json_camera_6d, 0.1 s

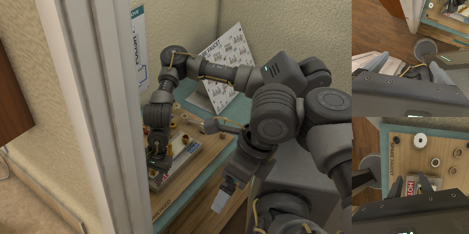R -85 232 1253, -14 83 54, -93 -30 22, 42. L 112 138 686, -20 69 69, 55 -51 66, 110. Base. Camera 1129, 0 -72 -69
{"right": {"position": [-0.085, 0.232, 1.253], "rotation": [-0.344, 0.471, -0.813, -0.928, -0.304, 0.216], "gripper": 0.042}, "left": {"position": [0.112, 0.138, 0.686], "rotation": [-0.811, -0.516, 0.276, 0.549, -0.507, 0.665], "gripper": 0.110}, "base": [0.000, 0.000, 0.000]}

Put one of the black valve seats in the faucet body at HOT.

{"right": {"position": [-0.092, 0.256, 1.234], "rotation": [-0.568, 0.362, -0.739, -0.808, -0.416, 0.418], "gripper": 0.042}, "left": {"position": [0.112, 0.139, 0.686], "rotation": [-0.811, -0.516, 0.276, 0.549, -0.507, 0.665], "gripper": 0.110}, "base": [0.000, 0.000, 0.000]}
